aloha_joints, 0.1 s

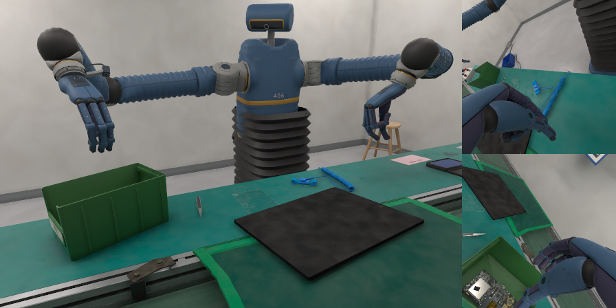R joints 66 84 -41 83 100 -72 -26, 668 -777 214, -1 0 -100, 92 39 -1, 72, tips 14 -2 143, 23 85 142, 6 86 142, -10 86 138. L joints 100 28 -87 88 117 -79 -61, 741 0 150, 7 12 -99, 50 86 14, 0, tips 17 -30 144, 15 -56 142, 6 -32 79, -9 -32 71. Torso joints 242. Camera 1384 -705 358, -91 32 -28, 34 94 -5
[1.748, 0.482, -1.517, 1.541, 2.036, -1.376, -1.068, 0.00, 0.017, -0.030, 0.144, 0.015, -0.056, 0.142, 0.006, -0.032, 0.079, -0.009, -0.032, 0.071, 1.143, 1.470, -0.719, 1.453, 1.753, -1.265, -0.459, 0.62, 0.014, -0.002, 0.143, 0.023, 0.085, 0.142, 0.006, 0.086, 0.142, -0.010, 0.086, 0.138, 0.242]

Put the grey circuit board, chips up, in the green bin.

done
